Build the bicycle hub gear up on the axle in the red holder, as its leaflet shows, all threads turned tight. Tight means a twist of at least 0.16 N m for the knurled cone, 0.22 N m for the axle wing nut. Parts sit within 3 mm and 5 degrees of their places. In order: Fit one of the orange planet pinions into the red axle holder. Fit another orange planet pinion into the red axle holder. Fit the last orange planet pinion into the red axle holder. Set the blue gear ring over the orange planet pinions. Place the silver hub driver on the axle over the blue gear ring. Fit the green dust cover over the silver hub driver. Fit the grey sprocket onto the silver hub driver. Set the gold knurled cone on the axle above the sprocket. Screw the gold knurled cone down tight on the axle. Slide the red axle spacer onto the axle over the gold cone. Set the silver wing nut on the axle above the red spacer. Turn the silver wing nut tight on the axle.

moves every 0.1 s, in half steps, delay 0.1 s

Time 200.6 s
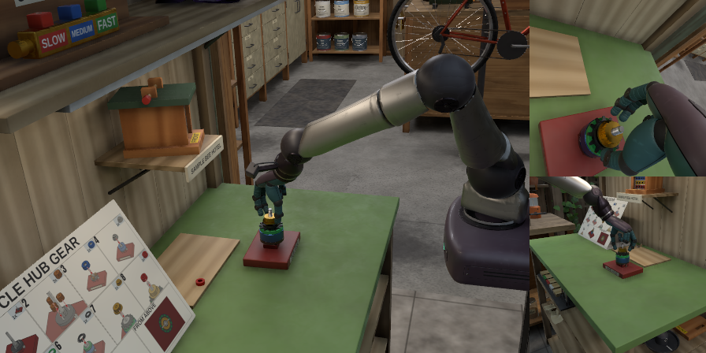C523 R489662569500600500448500586046t514516624i524577625m506577626r490541561l478540555e571569503

Rr500500502
R504498501
R516500515r500500502l501500501
R531500530r500499501
R534500533r500499501
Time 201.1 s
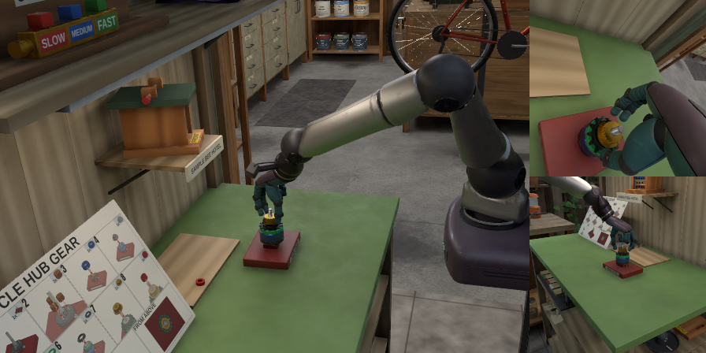C523 R490662570500600500448500586046t515516624i524577625m506577625r490541565l478540558e571569504

R523500522l500499501
hold
hold
hold
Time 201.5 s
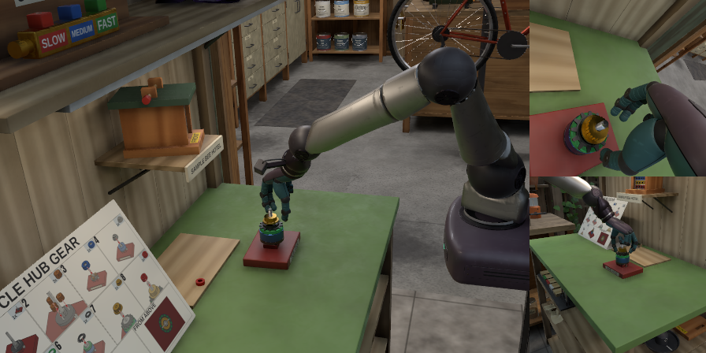C523 R494663574500600500448500586046t515516624i524577625m506577625r490540566l478539560e572567506

R484498517
R470498527
R471498514
R481500488
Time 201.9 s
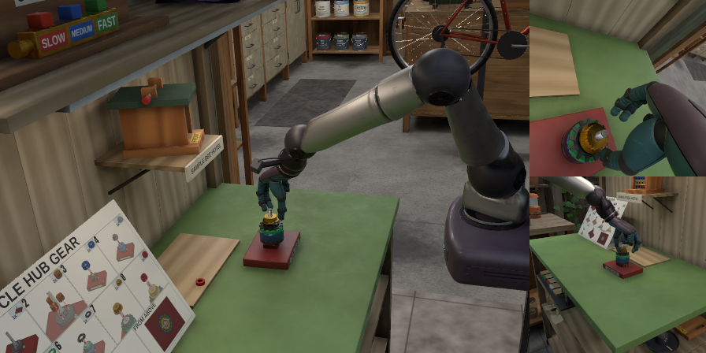C523 R491663576500600500449500586047t515515624i524577625m506577625r490540566l478539560e570567507

R482498471t502503500
R471498469
R460498486t505504500
R458498498t507506500
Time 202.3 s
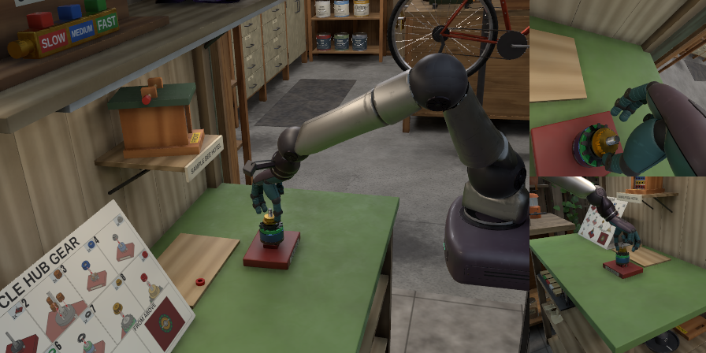C523 R487663572500600500448500586050t510512624i524577625m506577625r490540566l478539560e568569506

R474498490t508508500
R500498474t505511500
R547498491t502508500
R579498523t498500500
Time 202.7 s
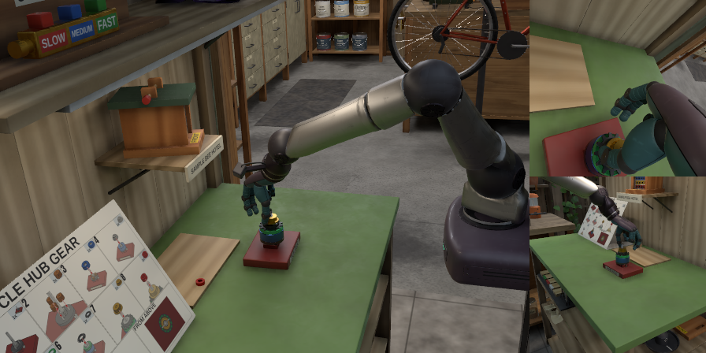C523 R483663570500600500448500586043t518519624i524577625m506577625r490540566l478539560e566571505

R559500552t497497500
R516500552t496497500
R485500520
R481498488
